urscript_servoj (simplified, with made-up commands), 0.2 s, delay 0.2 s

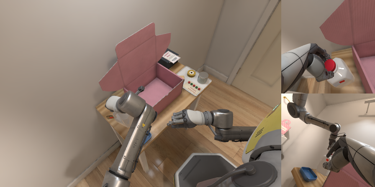R joints -20 10 -48 110 -47 5 41, 377 91 151, 57 59 -57, 39 41 82, 10, tips 15 32 134, 17 69 135, 7 47 80, -11 43 71. L joints 31 48 -51 122 14 -86 90, 605 214 191, 11 -15 -98, -93 -36 -5, 36, tips 14 -23 134, 27 -76 136, 7 -74 135, -11 -46 61. Torso joints 832. Base. Camera 201 370 860, 48 -35 -81, -68 -73 -9
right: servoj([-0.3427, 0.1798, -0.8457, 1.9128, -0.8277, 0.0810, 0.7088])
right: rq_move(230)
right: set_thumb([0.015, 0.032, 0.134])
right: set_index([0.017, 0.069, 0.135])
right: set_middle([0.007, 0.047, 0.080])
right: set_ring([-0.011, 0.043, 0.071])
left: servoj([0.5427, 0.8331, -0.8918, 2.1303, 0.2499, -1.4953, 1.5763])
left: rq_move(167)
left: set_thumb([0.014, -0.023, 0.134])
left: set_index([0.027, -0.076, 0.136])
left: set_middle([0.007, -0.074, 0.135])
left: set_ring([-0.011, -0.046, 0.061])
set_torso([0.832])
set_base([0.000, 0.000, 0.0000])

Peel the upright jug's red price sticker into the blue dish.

right: servoj([-0.3428, 0.1785, -0.8444, 1.9112, -0.8275, 0.0819, 0.7081])
right: rq_move(229)
right: set_thumb([0.015, 0.031, 0.134])
right: set_index([0.016, 0.070, 0.135])
right: set_middle([0.007, 0.048, 0.081])
right: set_ring([-0.011, 0.043, 0.072])
left: servoj([0.2655, 0.8869, -0.7583, 2.2231, 0.0499, -1.2689, 1.7807])
left: rq_move(203)
left: set_thumb([0.019, -0.065, 0.118])
left: set_index([0.023, -0.052, 0.129])
left: set_middle([0.006, -0.055, 0.127])
left: set_ring([-0.011, -0.047, 0.061])
set_base([0.000, 0.000, -0.0002])
